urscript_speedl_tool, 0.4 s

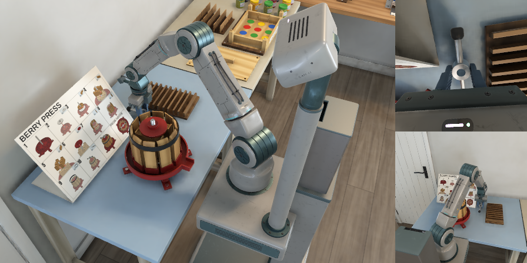R -234 1113 1142, 0 100 0, 42 0 91, 36. Base. Camera 1146, 0 73 68, 100 0 0

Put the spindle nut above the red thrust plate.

speedl(in_tool([-0.037, -0.043, -0.230, 0.00, 0.00, -0.11]), a=5)
rq_move(254)
set_base([0.000, 0.000, 0.000])
